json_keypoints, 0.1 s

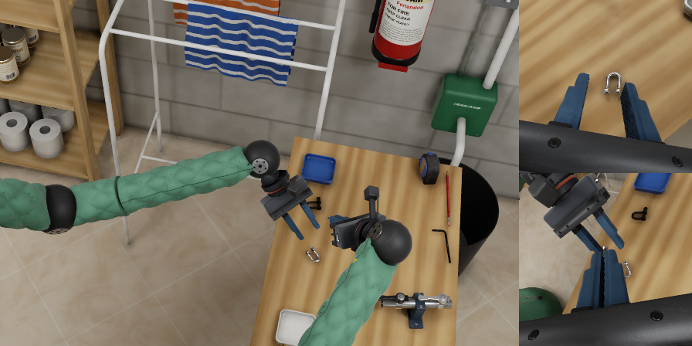R 909 -160 222, 7 74 -67, 98 -19 -11, 2. L 906 -81 86, 22 -69 -69, -94 4 -34, 35. Camera 183 -776 1619, 38 47 -80, 83 -56 6
{"right": {"points": [900.1, -249.4, 302.0, 898.1, -158.3, 223.1, 919.4, -162.5, 220.8]}, "left": {"points": [879.3, 1.4, 168.7, 879.8, -80.0, 76.3, 931.4, -82.3, 95.0]}}

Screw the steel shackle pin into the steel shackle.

{"right": {"points": [900.1, -261.0, 302.1, 898.9, -170.1, 223.1, 918.6, -173.9, 221.0]}, "left": {"points": [879.7, 3.0, 168.5, 881.7, -71.8, 69.9, 930.3, -88.1, 101.7]}}
